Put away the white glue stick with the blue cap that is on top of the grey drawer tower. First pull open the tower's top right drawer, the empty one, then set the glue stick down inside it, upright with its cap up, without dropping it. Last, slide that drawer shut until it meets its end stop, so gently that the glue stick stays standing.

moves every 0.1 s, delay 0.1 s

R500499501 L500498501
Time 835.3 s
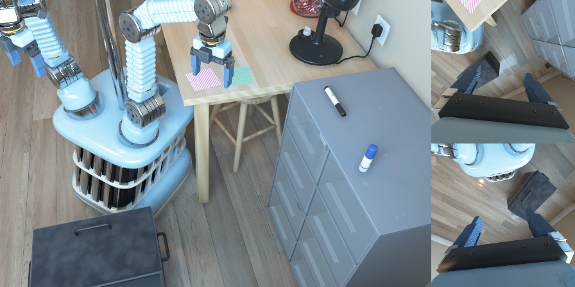C549 R365687479500600500586500449094e349670545 L498688471500600500586500449094e444669513

L504504495499499497500
L511512484499498493500
L519520474498496489500
L524526467498494487500
L527529464497494484500
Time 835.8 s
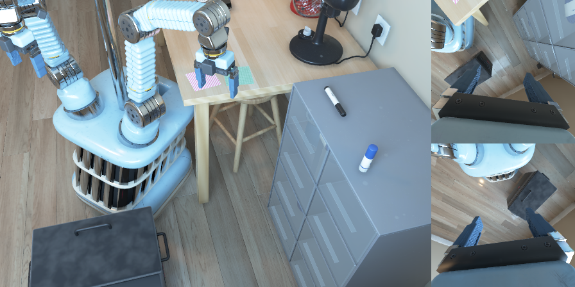C549 R365687479500600500586500449094e349670545 L505696461513599499588488453094e443669511

L529528464497494483497
L528526465497494482500e499500487
L528526465497493482500
L528526466497493482500
L528524468496494482496
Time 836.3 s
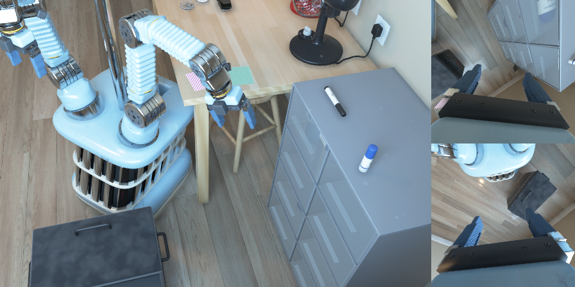C549 R365687479500600500586500449094e349670545 L520711442543590499584459465091e445669504

L527523469496494482500
L526522470497494482497
L526521471497493481500
L525520473497493482497
R499498502 L525519474497494482500
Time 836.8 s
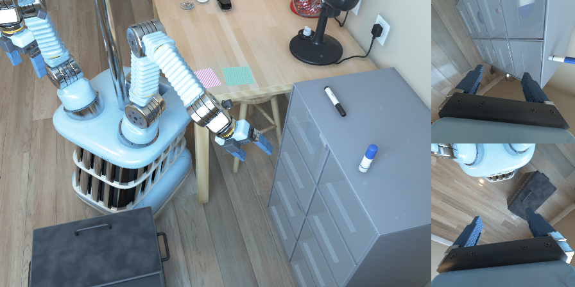C549 R365687479500600500586500449094e349670546 L534724427569573502571433477081e453671494

L525519474497494482497
L524518474497494482500
L524517475497494482497
L524517476496494481500
L523516477496494481497e543532472
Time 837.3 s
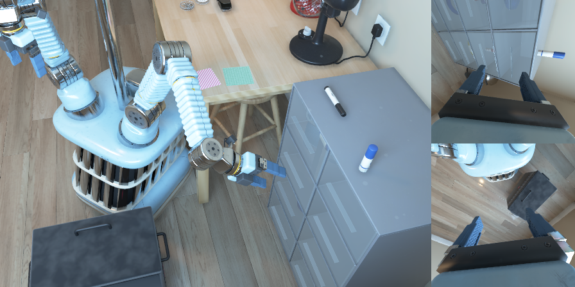C549 R365687479500600500586500449094e349670546 L547734413587548508549414487075e473681482

L522515477497494481500
L523515478497493482496
L522514478497493482500
L521514479497493481497
L519513481498494482500
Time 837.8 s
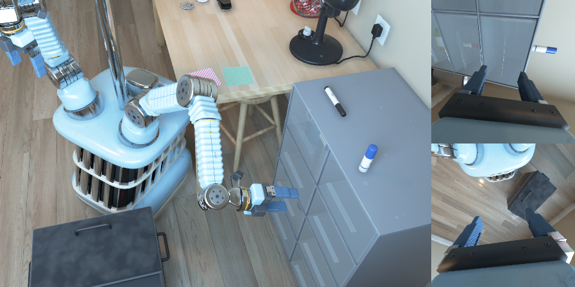C549 R365687479500600500586500449094e348670546 L558743401597520517521402497065e489702465

L518512483498495483500
L514508487498496487500
L509505491499497491500
L504501495499498494500
L502499499
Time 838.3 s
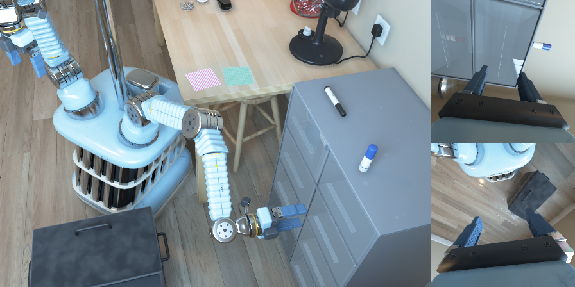C549 R365687479500600500586500449094e348670546 L565748394597501524501400500065e491717453

L500498501
hold
hold
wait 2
L500496502
hold
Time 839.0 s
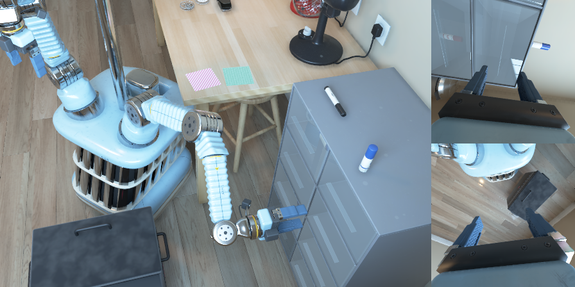C549 R365687479500600500586500449094e348670546 L565748394597500524500400500065e491717453

hold
hold
L514499506500500500488
L529500511500500500471e511508506
L543502517e515511509
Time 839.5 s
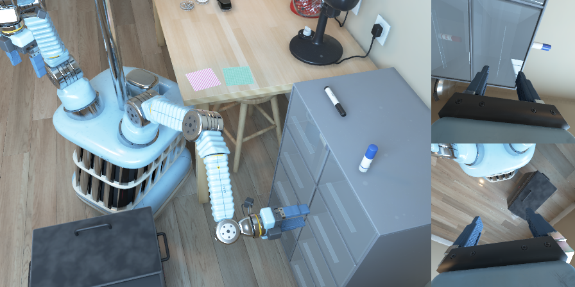C549 R365687479500600500586500449094e348670546 L571748396597500524500400500045e493718454

L548503518500500500482e515513509
L547501517e514514506
L540500514500501500497e512514503
L530499510e508512502
L521499507e507511502
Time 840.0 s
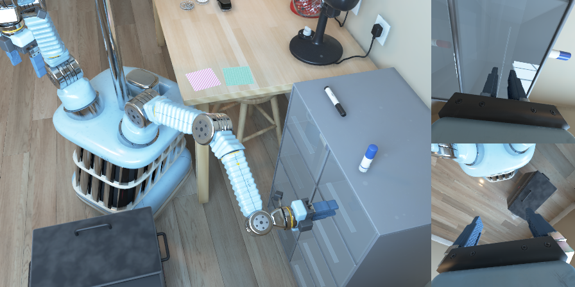C549 R365687479500600500586500449094e348670546 L592749403597500524500400500024e500725457

L511498504e504507500
L504498502
hold
L499498501500500500476
hold
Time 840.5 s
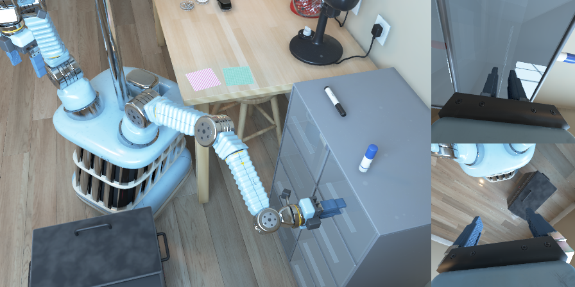C549 R365687479500600500586500449094e348670546 L595750404597500524500400500020e500726457

hold
hold
hold
hold
L488497498
L476498495
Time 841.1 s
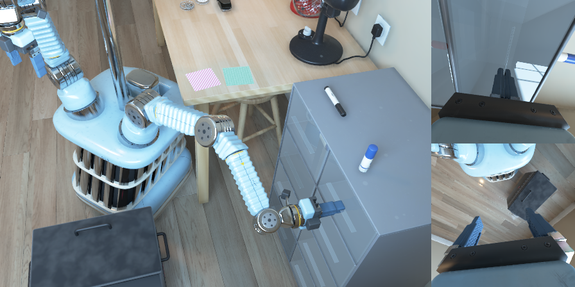C549 R365687479500600500586500449094e348670546 L594750404597500524500400500003e500726458

L463498492
L456498490
L451498489
L450498488
L449498488e489494492
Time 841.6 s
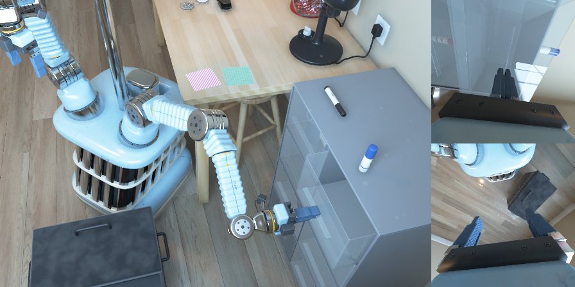C549 R365687479500600500586500449094e348670546 L572750398597500523500400500003e494718455

L449498489
L450498489
L449498489
L449498489
L450498489e476497483
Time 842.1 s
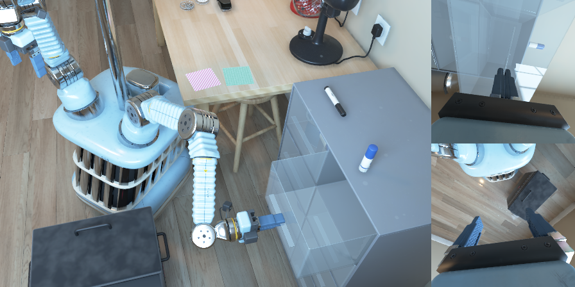C549 R365687479500600500586500449094e348670546 L545750392597500523500400500003e487715451

L454498490e472495483
L460498492e473495485
L469498494e478496488
L477498496e482497491
L486498499e488498494
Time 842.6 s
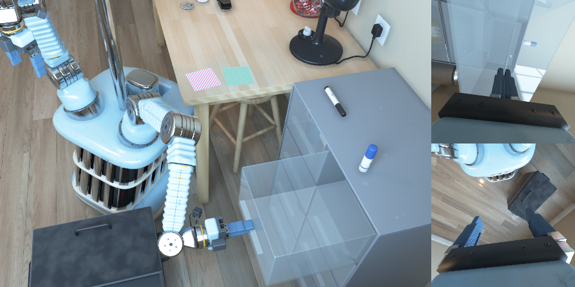C549 R365687479500600500586500449094e348670546 L527750387597500523500400500003e474712444

L491498500e492500495
hold
hold
hold
L500498502500500500517
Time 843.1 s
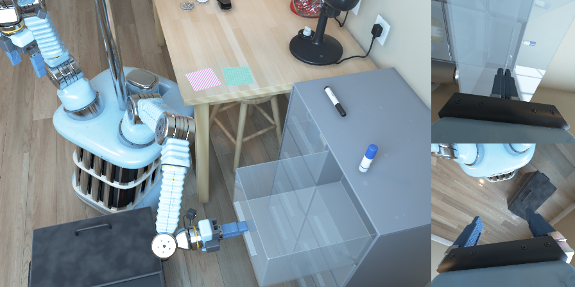C549 R365687479500600500586500449094e348670546 L524750386597500523500400500003e472711443

hold
hold
hold
L493498499
L481496496e484499493
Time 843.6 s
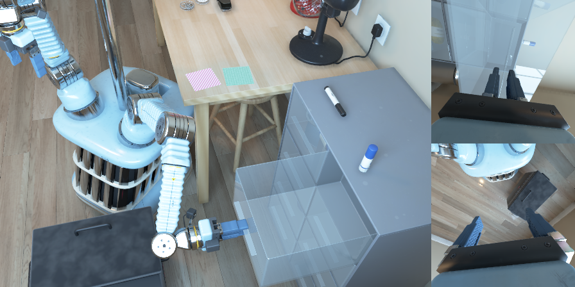C549 R365687479500600500586500449094e348670546 L523750386597500524500400500020e472711443

L476488496496500501504e477490496
L481476500490501504500e481479506
L491467505486501506504e491472517
L499463508484501507500e499472522
L502461508483501507504
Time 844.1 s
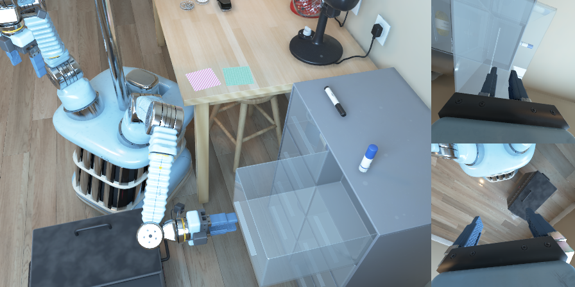C549 R365687479500600500586500449094e349670546 L516738387597511521507402517028e465701448

L504461509482502507500
L506462509483502507504
L509463510483502507500
L513466512483501507504
L517468514482501507500
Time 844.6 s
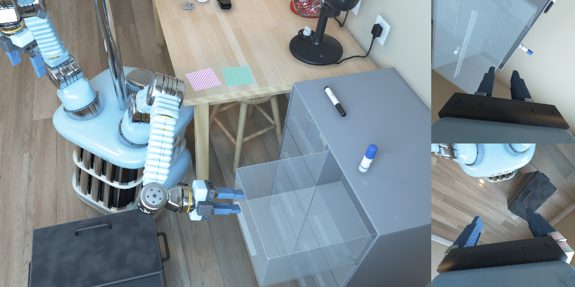C549 R365687479500600500586500449094e349670546 L520720391595529512520414546040e466688463

L523471515482502507504
L529474517483502507500
L535477520483502507503
L540481522483502507500
L544484523484502507504
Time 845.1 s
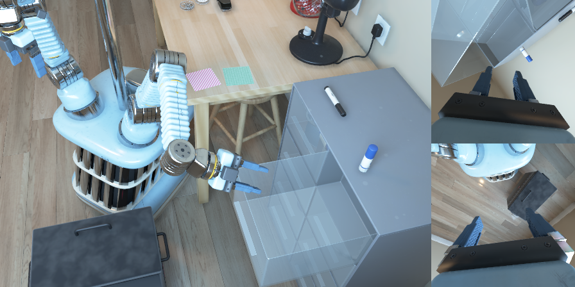C549 R365687479500600500586500449094e349670546 L536708400590543498532435569047e466679479

L546487523485502506500
L546488523485502506503
L546489524485501506500
L546489524485501506503
L547489523485502506500
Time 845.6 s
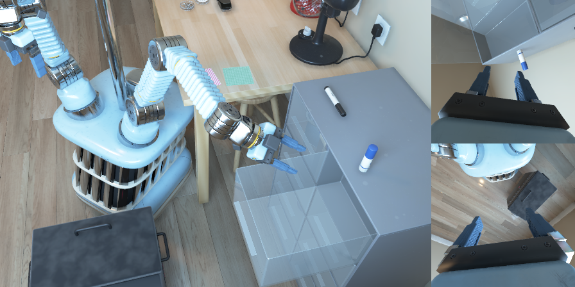C549 R365687479500600500586500449094e349670546 L561703411585550484540460583057e467677488

L547489523485502506503
L547489524485502506500
L546489523485501506503
L544488522486501505500
L538489519488502504500
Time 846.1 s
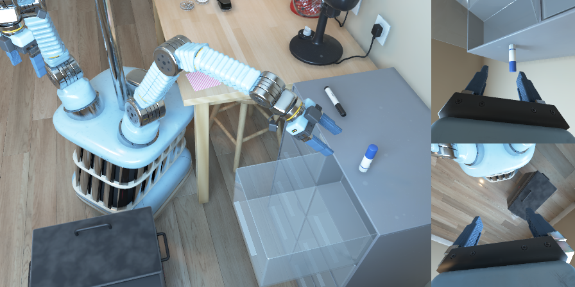C549 R365687479500600500586500449094e348670546 L585698422578553468544488589063e473680486

L530491516490502503500
L520494511493501502500
L512496506496500502500
L506497503498500501500
hold
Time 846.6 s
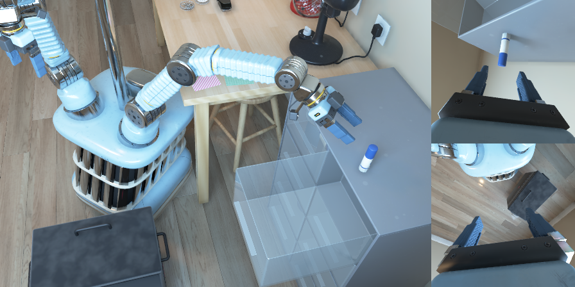C549 R365687479500600500586500449094e348670546 L595695427576553461546500589063e481685484

hold
L499498501
hold
L503501499500500500496
L510506494
L516512490500501500492
L520514488
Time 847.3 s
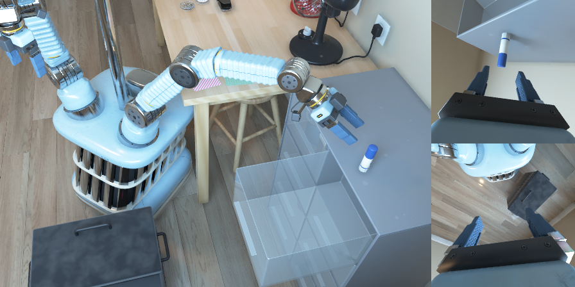C549 R365687479500600500586500449094e348670546 L598697425575553461546500589052e485688481

L519512488499500500495
L517511490
L514508493500500499496
L511506495
L507503497
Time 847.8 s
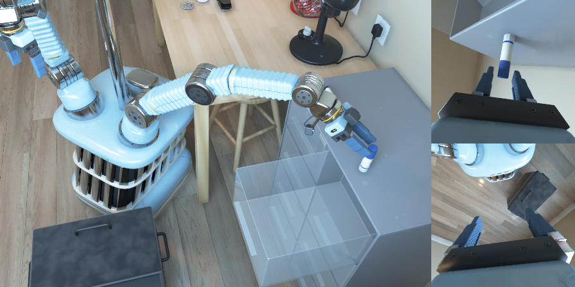C549 R365687479500600500586500449094e348670546 L607704420575553460547500588042e495699476

hold
hold
hold
L500498501500500500460
L500498501500500500460
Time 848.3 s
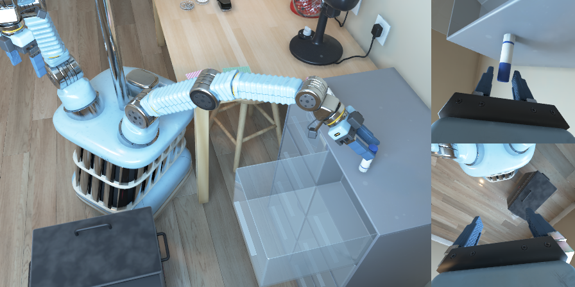C549 R365687479500600500586500449094e348670546 L608705419575552460547500588040e496701476

L500498501500500500467
L499498501
hold
hold
hold
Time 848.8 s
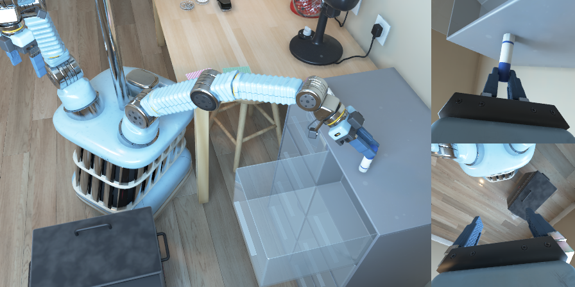C549 R365687479500600500586500449094e348670546 L608705419575552460547500588023e496701476

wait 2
L493490504
L485482505
L475482494499501500500
L470490480
L467496469500502500500
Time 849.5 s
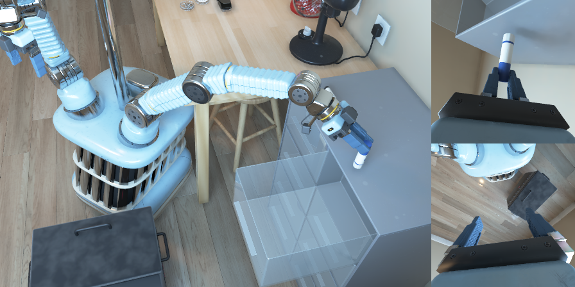C549 R365687479500600500586500449094e348670546 L599700415575552459548500588023e488693476

L467499465500502500500
L468504462500503501500
L471509461500503501500
L477517461500503500500e495503489
L482523462500503500500
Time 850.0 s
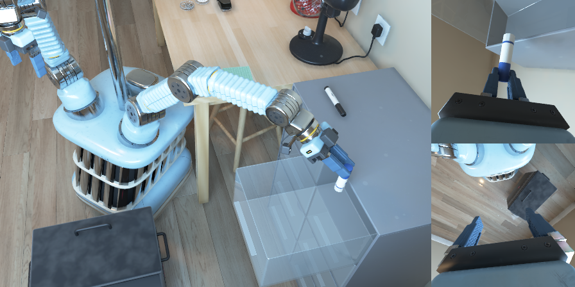C549 R365687479500600500586500449094e348670546 L584704395573553456551500586023e481691471

L489528465
L493532466499502500500
L496530471499503500500
L497526477
L498517485
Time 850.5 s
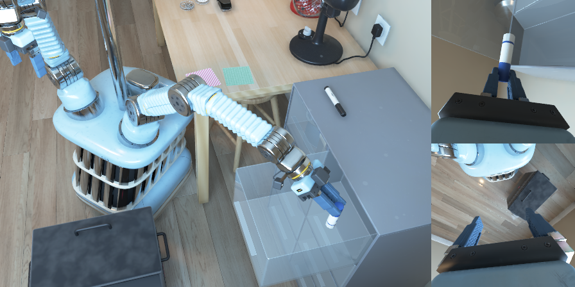C549 R365687479500600500586500449094e348670546 L580720379571553453555500584023e482697463

L498511490500501499500
L499504496
L499501499
hold
hold
L500511502
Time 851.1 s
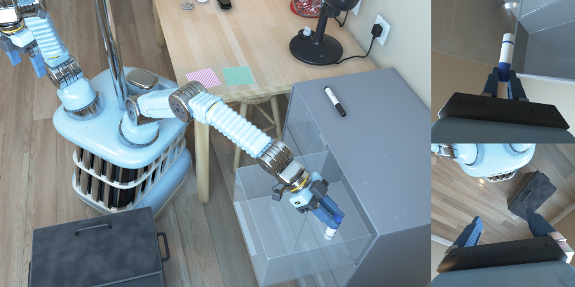C549 R365687479500600500586500449094e348670546 L580724376571552453556500583023e482699461

L500526502
L500538501
L500541501500499500500
L500540502
L499534502
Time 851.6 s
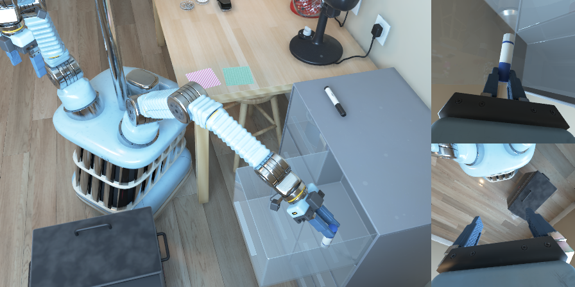C549 R365687479500600500586500449094e348670546 L580741376571552453555500584023e481700458

L499526502
L499516501
L499511501
L500509501
L500504501
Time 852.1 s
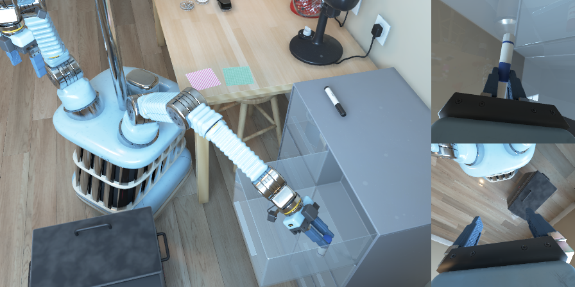C549 R365687479500600500586500449094e348670546 L580753376571552453555500584023e480702456

hold
hold
L500498501
L500498501500500500521
hold
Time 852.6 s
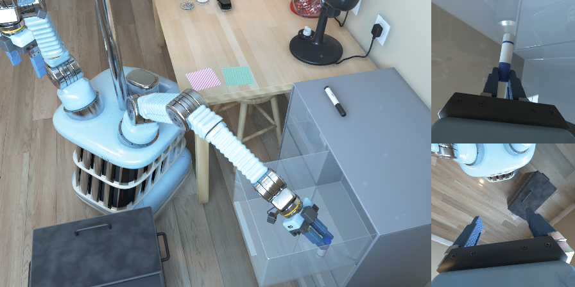C549 R365687479500600500586500449094e348670546 L580754376571552453555500584030e481703456

hold
hold
L499496501
L499484501
L500470501
L500457501
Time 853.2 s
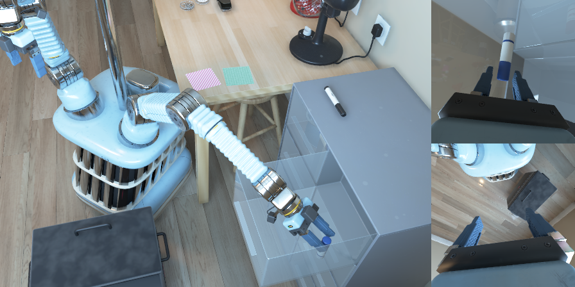C549 R365687479500600500586500449094e348670546 L580750376571552453555500584044e481701457

L500452501
L499448501
L497448502500500500497
L489450503500499500500
L479455503500497501496
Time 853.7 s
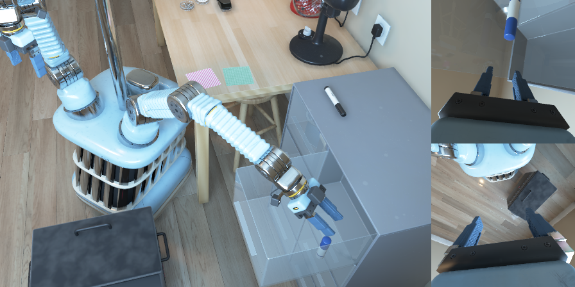C549 R365687479500600500586500449094e348670546 L579725376571553454555500584041e481698461

L464468504500495501500
L454482506500494501496
L448492507501493501500
L446498507501493502496e477477519
L446501507501493502500
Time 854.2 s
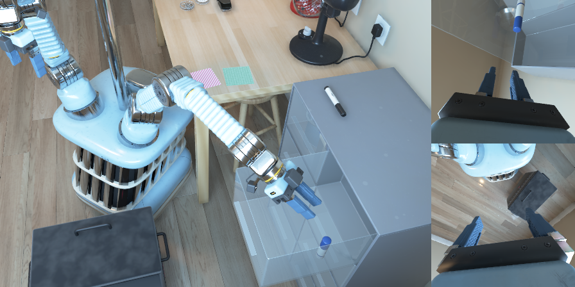C549 R365687479500600500586500449094e348670546 L558714378574554461547500588030e467685468

L445501507500493501496
L444501506501493501500
L444501507501493502495
L445503507501493502500
L449507507501493502490
